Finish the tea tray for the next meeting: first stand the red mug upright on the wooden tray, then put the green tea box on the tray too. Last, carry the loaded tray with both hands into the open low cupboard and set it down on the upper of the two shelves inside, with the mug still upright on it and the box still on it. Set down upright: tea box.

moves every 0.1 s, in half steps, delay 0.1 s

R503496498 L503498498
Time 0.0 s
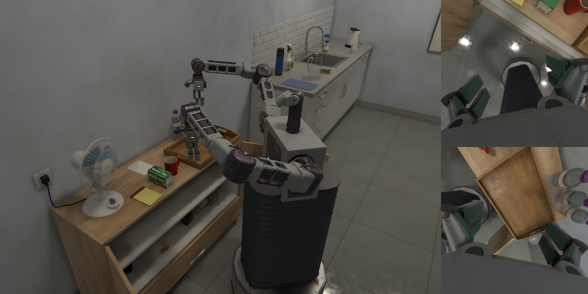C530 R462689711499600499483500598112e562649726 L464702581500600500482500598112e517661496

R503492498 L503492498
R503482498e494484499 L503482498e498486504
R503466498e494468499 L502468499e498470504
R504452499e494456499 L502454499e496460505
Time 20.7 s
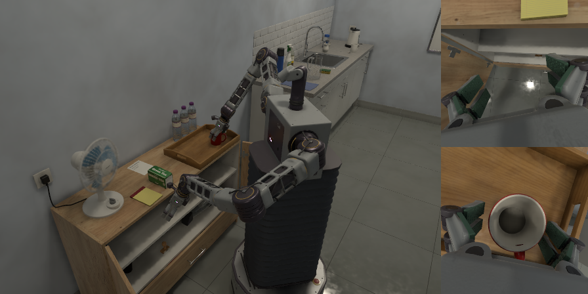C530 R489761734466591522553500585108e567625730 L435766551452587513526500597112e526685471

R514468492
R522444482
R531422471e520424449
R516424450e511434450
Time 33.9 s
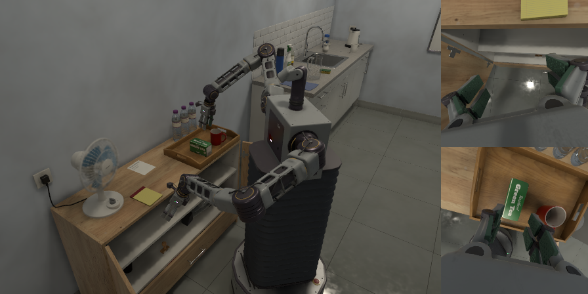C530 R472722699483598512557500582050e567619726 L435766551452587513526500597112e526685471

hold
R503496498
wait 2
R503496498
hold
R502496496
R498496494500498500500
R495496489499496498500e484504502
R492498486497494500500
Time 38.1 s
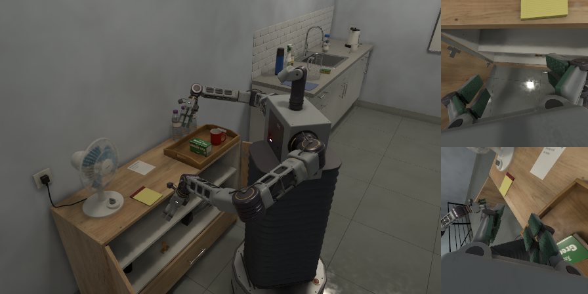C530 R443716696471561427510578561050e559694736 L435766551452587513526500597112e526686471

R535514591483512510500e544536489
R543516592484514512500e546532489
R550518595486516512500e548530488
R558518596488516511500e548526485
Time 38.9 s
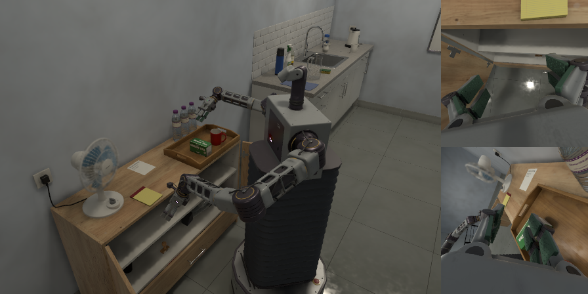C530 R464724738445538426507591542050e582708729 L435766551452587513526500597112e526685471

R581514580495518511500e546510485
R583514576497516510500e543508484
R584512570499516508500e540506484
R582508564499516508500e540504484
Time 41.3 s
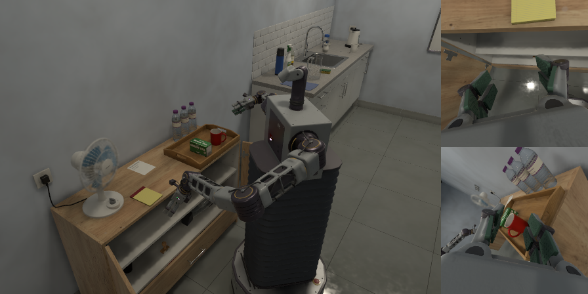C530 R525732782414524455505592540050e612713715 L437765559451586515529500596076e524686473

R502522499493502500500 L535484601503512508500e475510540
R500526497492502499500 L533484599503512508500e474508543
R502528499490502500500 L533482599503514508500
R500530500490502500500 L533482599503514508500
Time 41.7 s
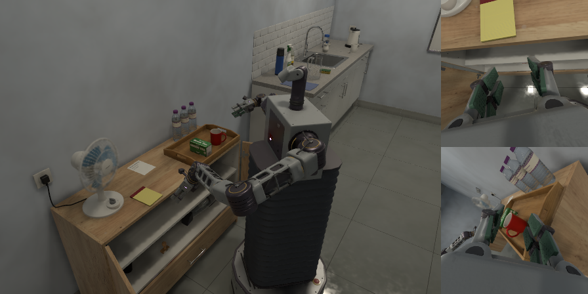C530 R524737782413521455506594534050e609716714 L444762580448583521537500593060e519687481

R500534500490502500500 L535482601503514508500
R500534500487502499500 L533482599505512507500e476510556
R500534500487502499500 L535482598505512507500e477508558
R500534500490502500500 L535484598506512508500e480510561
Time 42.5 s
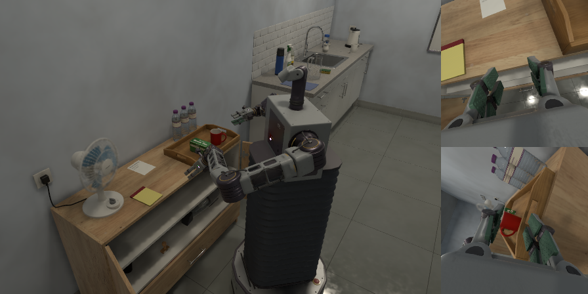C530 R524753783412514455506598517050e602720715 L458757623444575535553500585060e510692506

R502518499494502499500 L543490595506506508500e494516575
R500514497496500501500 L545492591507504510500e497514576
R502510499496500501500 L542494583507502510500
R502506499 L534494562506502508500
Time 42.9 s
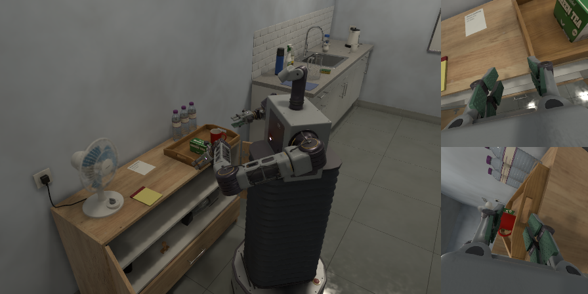C530 R524759783411511455507599512050e598721716 L467755644442570541557500582060e509696521

R502502499 L522494538503500505500
L510496515
R502496496499500498500
hold
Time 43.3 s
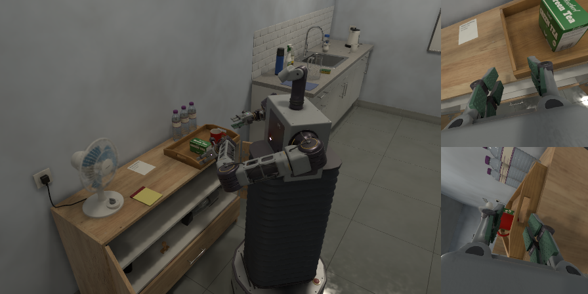C530 R524760783411511455507599510050e597722716 L472755654439567542557500582060e510699530

hold
hold
Re497490510
Re502482513
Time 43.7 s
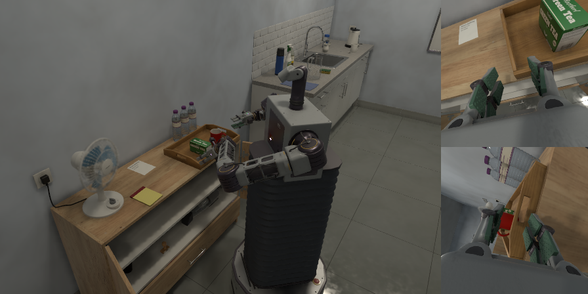C530 R524760783411511455507599510050e597721716 L472755653439567543557500582060e510699530

Re505480514
hold
hold
hold
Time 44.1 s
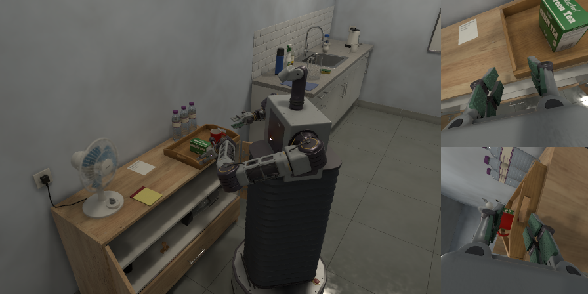C530 R524760783411511455507599510050e599718718 L472755653439567543557500582060e510699529

L503496500
Re499502506 Le497500507
Re505508504 L503494498e495504503
Re510518500 Le496512501
Re512524499 Le494518502
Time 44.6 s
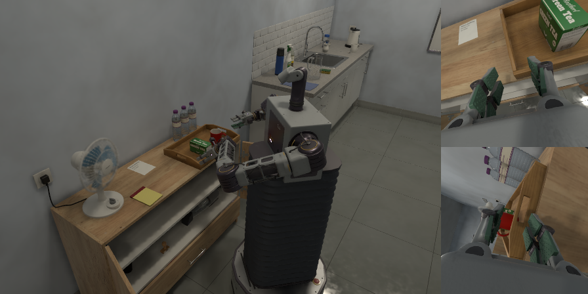C530 R523760783411511455508599510050e600719718 L472755654439567543557500582060e510700530

Re513528501 Le495520503
Re513528501 L502498499e495520503
R503496498e510524500 Le495518503
Re506520501 Le498514504
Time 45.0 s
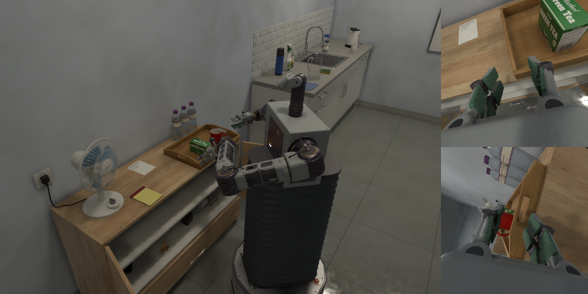C530 R523760783411511455508599510050e604725717 L472755654439567543557500582060e509704529

hold
hold
hold
hold
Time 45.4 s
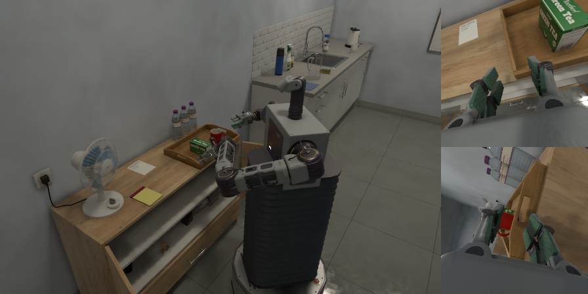C530 R524760783411511455507599510050e606727717 L472755654439567543557500582060e508705529

hold
hold
R493502493500500500474 L497502502503500505490
R481506487e489522491 L487504506507500510500
R473508482501502502500e485532486 L479510512513502518500
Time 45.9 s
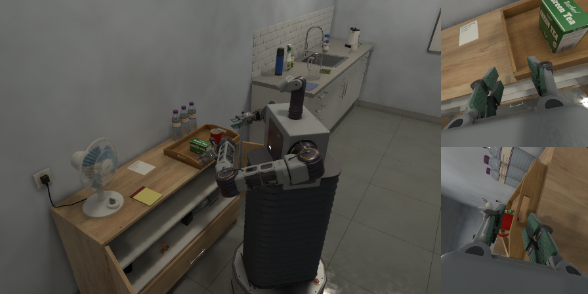C530 R523760783411511455507599510046e606727716 L472755654439566543557500582059e508706529

R470510482e487528485 L471512518516502523500
R469508480500502500500 L463514521519502526500
R469508480 L460518526517502524500
R469504480500502500500 L459520529514502520500
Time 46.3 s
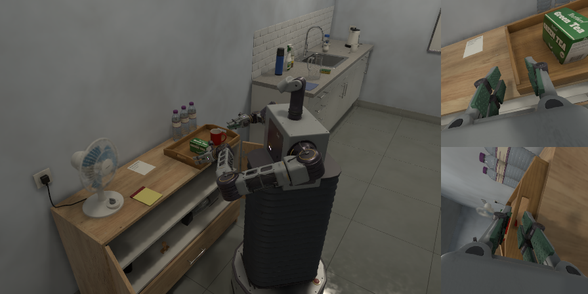C530 R515764779411511456507599510024e604733713 L464759659429549551558500581050e510712530

R469504480 L458522530508502511500
R469502480 L458522530505500507500e510510545
R467502482 L459520529503500505500
R467500482 L461520528
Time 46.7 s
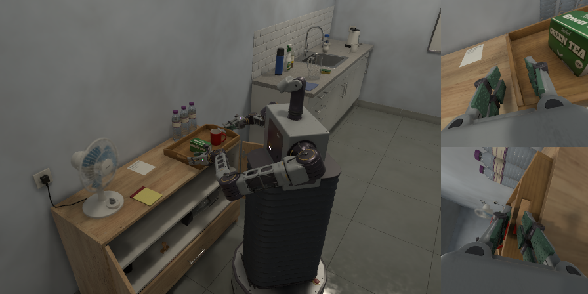C530 R508765775410511457507599510024e603736712 L454764666426541554559500581050e513717537

R470500482 L461520528501500502500
R476498483 L467514523502500503500
R481500487 L479510515
R490500493 L490504507
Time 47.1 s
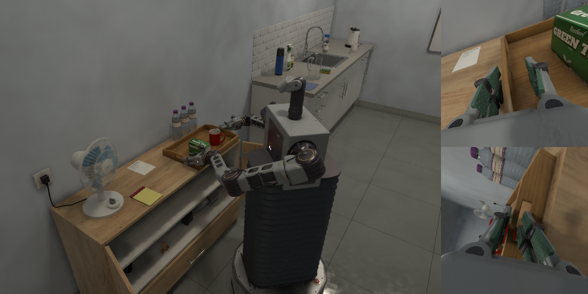C530 R502766772410511457507599510023e601737711 L447769671425539554559500581050e516719546

L497498502
R499498496
R500498497500500500477 L500498497500500500460
L502496499500500500460
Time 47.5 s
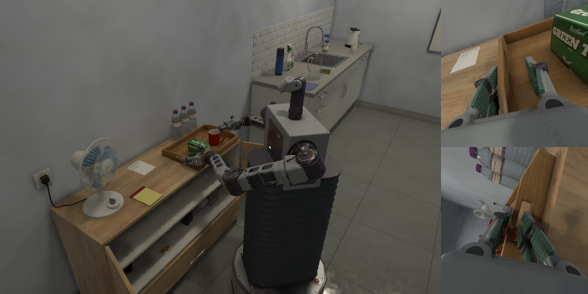C530 R501766772410511457508599510023e601738711 L446769672425538555559500581050e516719548

L502496496500500500460
R500502497 L506496505500502500464
hold
R499502496 L521496522
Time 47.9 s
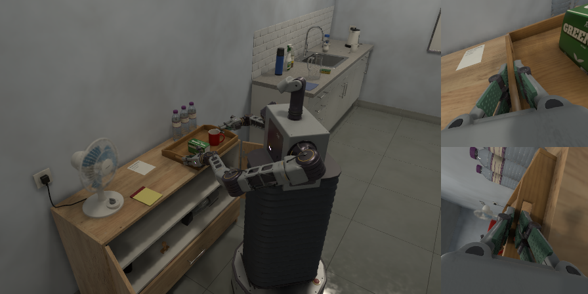C530 R501765772410511457508599509013e600738711 L443769669424539552556500583011e516719547

R501502494 L521496522
R500502493 L518496519
hold
hold
R497502492504498502510
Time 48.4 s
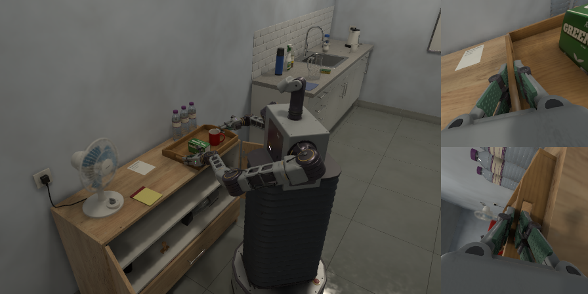C530 R501765772410510458508599508013e601738711 L443769670424539552556500583011e516719547

R497502492504498502509 L517496517
R498502494503498500500
R502500496 L514496512
R499500496e499494506
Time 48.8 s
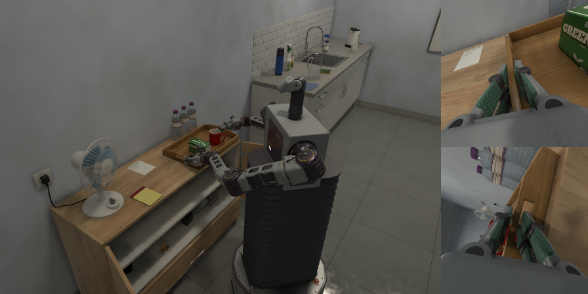C530 R500766772410510457507599509021e600738711 L444769670424539553557500582011e516719548

R494500492
R491500491
R490500490
R491500491500500500479
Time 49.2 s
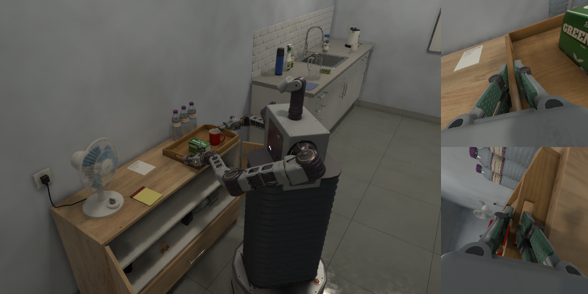C530 R500766771410511457507599510021e601737711 L444769670424539553557500582011e516719547

hold
hold
hold
R501498494
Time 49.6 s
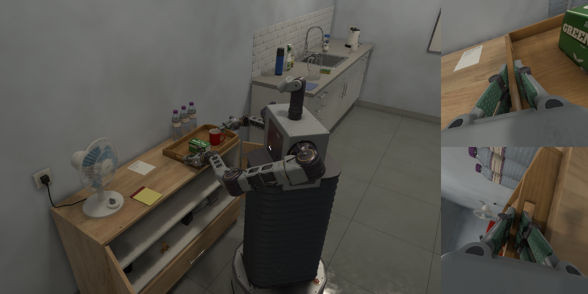C530 R498766771410511457507599510013e600738711 L444769670424539553557500582011e516719547

hold
hold
R501484494 L513482511e495486506
R500470490 L515466507e489480498
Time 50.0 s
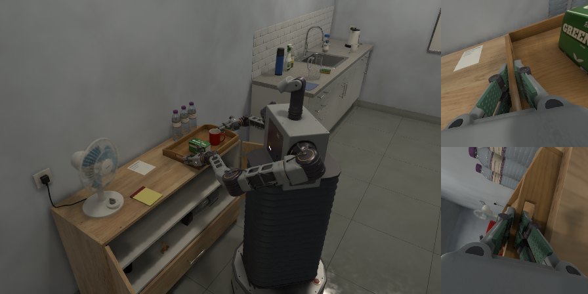C530 R498766771410510457507599509013e600738711 L444769670424539553557500582011e516719547

R498452472500498500500 L516450484501504502500e483478473
R496446446503496500500 L520446456502502503500e480482448
R495460417504494502500 L521460426502500503500e483490424
R493478400502492503500 L524478407502498503500e491500411
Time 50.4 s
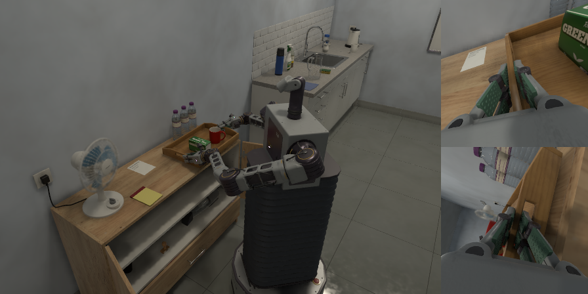C530 R498760767411511456508599509013e606737709 L445763666424540552556500583011e513715540

R490490392500492503500 L526488398501498502500e499504405
R491490394500492503500 L525490401501498502500e503498407
R494492394501492502500 L525492401501498502500e508496408
R492492393501490502500 L527490400501496502500e514496409
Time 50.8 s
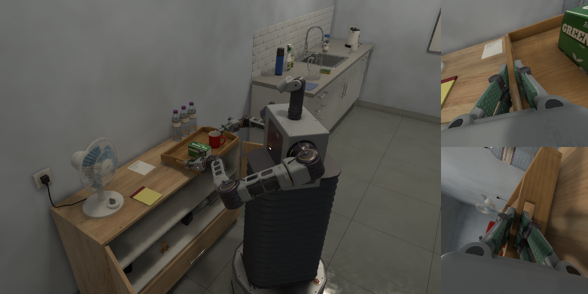C530 R497758746413511453508599510013e614739699 L448762643422539549553500585011e512715518

R491490391501490502500 L526490398501496502500e520494410
R493490390501490502500 L524490399501496502500e525492411
R493490390500492503500 L524490399500496503500e530490415
R493490390500490503500 L524490399500496503500e535488414
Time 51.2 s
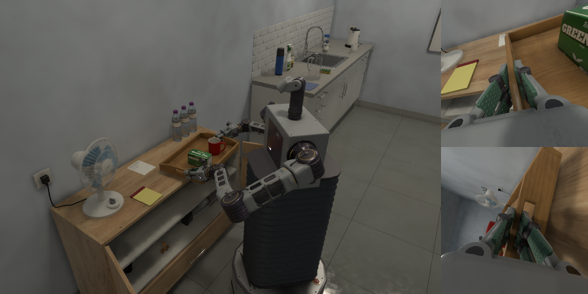C530 R495758725415512449507599510013e621741691 L452762619420539545549499587011e516714497

R491492391501490502500 L524492399500496503500e540488415
R493492390501492502500 L524490399500496503500e544484417
R494490391501492502500 L523488401500496503500e549480421
R493490390501490502500 L524490399500496503500e556480423
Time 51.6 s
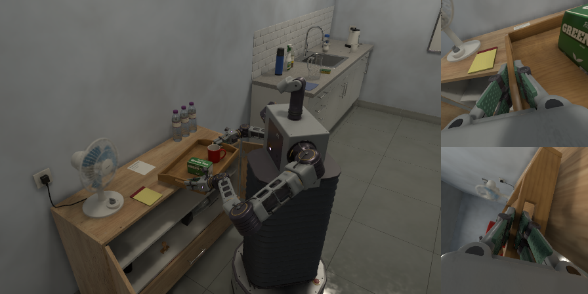C530 R493759703418511444507599511013e625741683 L455762596418539541544500590011e525712478

R493490390500490503500 L524492399500496503500e563482426
R493492390500490503500 L524492399500496503500e567478428
R494492391501492502500 L523490401500498503500e570474433
R493490390501492502500 L523490401498498501500e575472437
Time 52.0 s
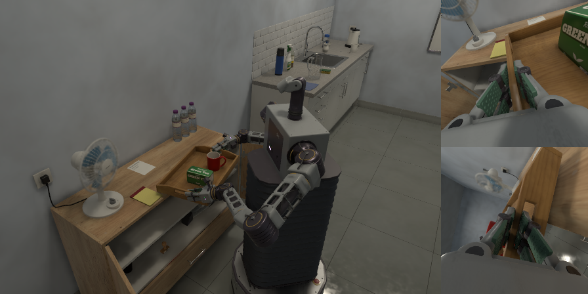C530 R491759682421511440506599511013e628741677 L459762573415539537540499592011e539707461

R493490390501490502500 L524492399498496501500e579472442
R494490391501490502500 L524492399500496503500e582472449
R496490390501492502500 L523492401500496503500e586470451
R496490390501492502500 L523490401498496501500e584468460
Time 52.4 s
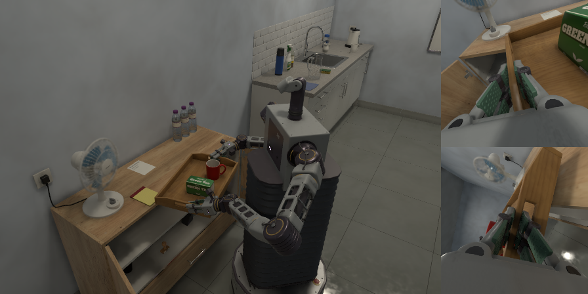C530 R488759660424511436505599511013e629741674 L462762549414539533535499594011e556702448

R496492390501492502500 L523490401498496501500e585470467
R494492391500492503500 L521490402498496501500e584470473
R495492393500490503500 L522492403498496501500e579472481
R494490394501490502500 L522492403500496503500e578474486
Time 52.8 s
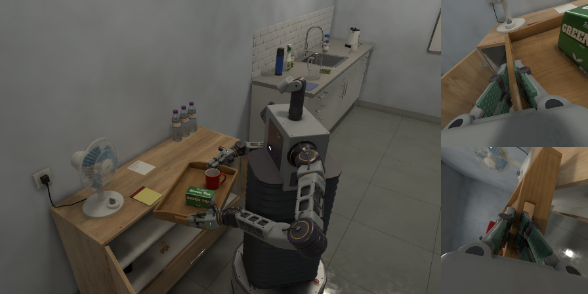C530 R487759640426511433505599512013e628743672 L466762529413539529531499595011e575695441

R495490393501492502500 L521490405498496504500e574472490
R496496397500492500500 L520496407497496502500
R498518414500492500500 L517516424498498501500
R497542433 L513540446
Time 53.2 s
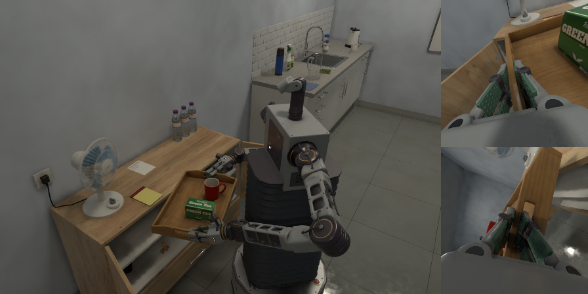C530 R484759616430511429504599512013e623747671 L470763504411539524526499597011e591689438

R499558464 L508558477
R500560486 L504560499498502501500
R500548497 L503546510
R500528497 L504526512
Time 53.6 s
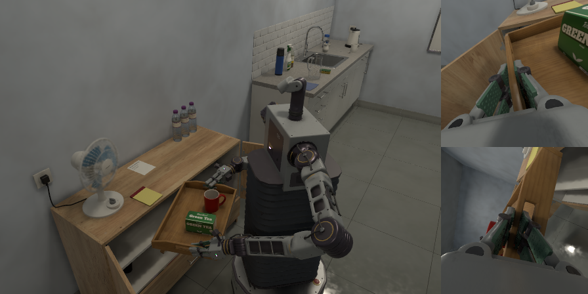C530 R484771607432511428504599512013e620750668 L471775495411538523524499597011e590692439

R502510496501498502500 L503506510
L503496510
hold
hold
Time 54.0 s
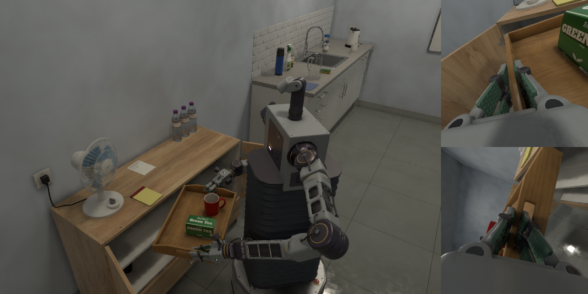C530 R484776607432511428504599512012e620751666 L471780495411539523524499597011e589694439

R500494497
R500500497e495510496 L501496512e494504499
R500510497e498520497 L501506512e494514499
R502522496e497534500 L501520512e497528500
